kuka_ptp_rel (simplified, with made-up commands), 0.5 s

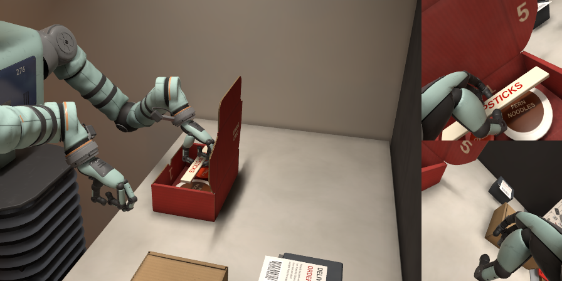R joints 100 61 -95 138 81 -100 146, 422 -137 922, -1 0 -100, 99 -16 -1, 24, tips 13 14 91, 14 64 91, 5 36 62. L joints 32 29 -15 119 63 -109 78, 505 154 878, 0 -26 -96, -100 0 0, 12, tips 14 -21 91, 15 -55 92, 5 -37 56. Torso joints 215. Base. Camera 834 -853 1467, -25 86 -44, 96 28 0

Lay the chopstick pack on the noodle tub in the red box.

L: PTP_REL {A1 -4.65, A2 -0.99, A3 -2.40, A4 -3.79, A5 -8.31, A6 10.83, A7 -6.73}
L: GRIP(9.1)
